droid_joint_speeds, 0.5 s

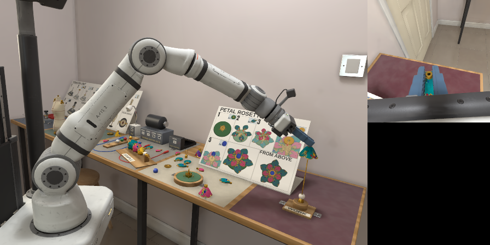R joints -15 32 82 -66 31 -96, 813 97 241, 79 -28 -54, -34 -94 -1, 12. Torso joints 352. Base. Camera 385 -696 475, 3 97 -23, 100 -2 5

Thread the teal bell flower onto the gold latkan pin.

[0.00, 0.21, 0.18, -0.66, -0.09, 0.76, 0.93, 0.000, 0.000, 0.000, 0.000]
